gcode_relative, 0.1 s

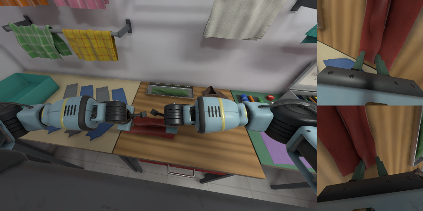R 492 -17 810, 41 -2 -91, 91 -2 41, 32. L 476 193 809, 41 1 -91, -91 1 -41, 32. Base. Head 8 50. Camera 190 11 1308, 64 9 -77, 14 -99 0

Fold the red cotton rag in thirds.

T1 G91 G1 X0.6 Y0.4 Z-1.2 A-0.1 B2.9 C0.0 S31.9
T2 G91 G1 X0.8 Y0.5 Z-1.2 A0.0 B3.2 C0.0 S32.0
